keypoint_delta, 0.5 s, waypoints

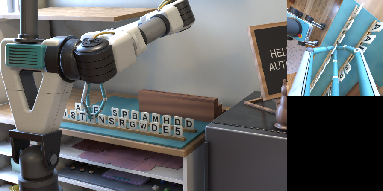R -227 564 1779, -9 99 6, 52 0 85, 5, tips 0 -12 199, 8 5 199, -4 3 200. Base. Camera 615, -1 27 96, 100 5 0

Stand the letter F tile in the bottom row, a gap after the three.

R516418494498501503517500510t500518493i478488490m519488489 B500500500
